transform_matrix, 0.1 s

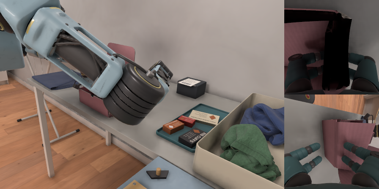R 458 -132 69, 1 73 -69, 0 69 73, 50, tips 19 -32 116, 19 34 117, -19 32 116, -19 -32 115. L 480 108 -1, 29 -1 -96, -1 100 -2, 3, tips 19 11 107, 19 -8 105, -19 -9 108, -19 10 108. Base. Camera -69 -676 404, 70 61 -38, 67 -74 5
right matrix: -1.000 0.003 0.005 0.458 0.006 0.685 0.728 -0.132 -0.001 0.728 -0.685 0.069; gripper: 0.050; thumb: 0.019 -0.032 0.116; index: 0.019 0.034 0.117; middle: -0.019 0.032 0.116; ring: -0.019 -0.032 0.115
left matrix: -0.956 -0.014 0.294 0.480 -0.018 1.000 -0.012 0.108 -0.293 -0.016 -0.956 -0.001; gripper: 0.003; thumb: 0.019 0.011 0.107; index: 0.019 -0.008 0.105; middle: -0.019 -0.009 0.108; ring: -0.019 0.010 0.108
base: 0.000 0.000 0.000

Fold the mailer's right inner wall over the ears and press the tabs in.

right matrix: -1.000 0.007 0.003 0.458 0.007 0.682 0.731 -0.096 0.003 0.731 -0.682 0.070; gripper: 0.049; index: 0.019 0.034 0.116; ring: -0.019 -0.032 0.116
left matrix: -0.940 -0.018 0.340 0.484 -0.021 1.000 -0.003 0.110 -0.340 -0.010 -0.941 -0.011; gripper: 0.000; thumb: 0.019 0.000 0.098; index: 0.019 0.006 0.093; middle: -0.019 0.006 0.092; ring: -0.019 -0.006 0.092
